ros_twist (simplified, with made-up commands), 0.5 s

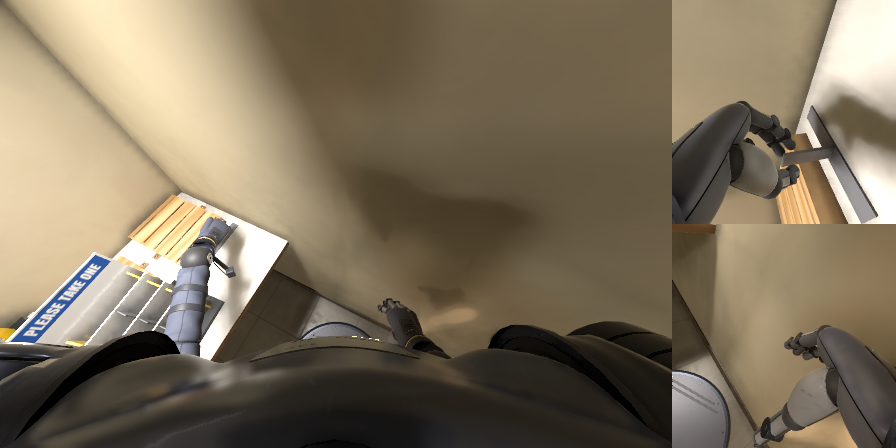R 174 -142 899, -6 11 -99, 100 8 -5, 96, tips 15 -12 123, 21 106 124, 4 106 125, -13 107 122, -28 104 102. L 497 427 870, 37 60 -71, -87 49 -4, 17, tips 15 -31 124, 24 -63 125, 6 -63 126, -10 -40 66, -21 -39 59. Base. Camera 117 -1 1585, 50 -1 -87, -2 -100 0

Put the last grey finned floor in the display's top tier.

right_twist: {linear: {x: 0.000, y: 0.000, z: 0.000}, angular: {x: 0.00, y: 0.00, z: 0.00}}
right_gripper: {position: 0.096}
right_thumb: {thumb_x: 0.000, thumb_y: 0.000, thumb_z: 0.000}
right_index: {index_x: 0.000, index_y: 0.000, index_z: 0.000}
right_middle: {middle_x: 0.000, middle_y: 0.000, middle_z: 0.000}
right_ring: {ring_x: 0.000, ring_y: 0.000, ring_z: 0.000}
right_little: {little_x: 0.000, little_y: 0.000, little_z: 0.000}
left_twist: {linear: {x: 0.002, y: 0.004, z: -0.009}, angular: {x: 0.00, y: 0.00, z: 0.00}}
left_gripper: {position: 0.015}
left_thumb: {thumb_x: 0.000, thumb_y: -0.003, thumb_z: 0.000}
left_index: {index_x: 0.000, index_y: 0.004, index_z: 0.000}
left_middle: {middle_x: 0.000, middle_y: 0.005, middle_z: -0.001}
left_ring: {ring_x: 0.000, ring_y: 0.000, ring_z: 0.000}
left_little: {little_x: 0.000, little_y: 0.000, little_z: 0.000}
cmd_vel: {linear: {x: 0.000, y: 0.000}, angular: {z: 0.000}}
